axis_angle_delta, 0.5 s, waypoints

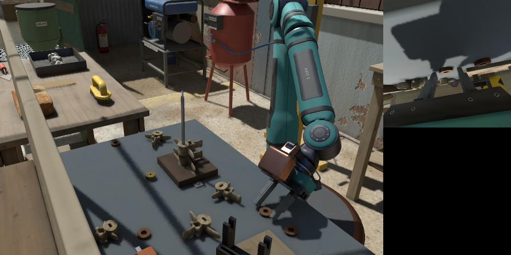R 362 308 17, 77 12 -63, -15 99 0, 48. Camera 794 828 579, -36 -81 -46, -91 40 0

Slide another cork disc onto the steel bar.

position: 0.0 0.0 -0.1; rotation: 0.36 0.93 0.02 0.6; gripper: 4.4
